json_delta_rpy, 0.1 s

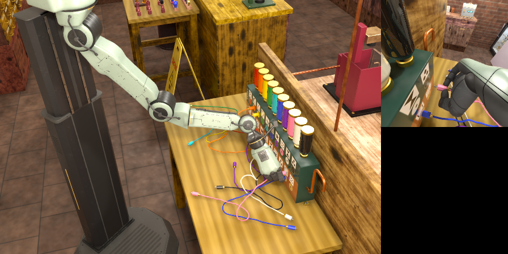R 733 321 123, 24 38 -89, 71 -70 -11, 1, tips 20 41 128, 25 68 131, 8 54 76, -14 52 67. Base. Camera 1251 -811 1331, -52 60 -61, 78 62 -6

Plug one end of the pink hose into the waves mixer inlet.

{"arm": {"position": {"x": 0.8, "y": 1.0, "z": -0.8}, "grip": 0.00}}
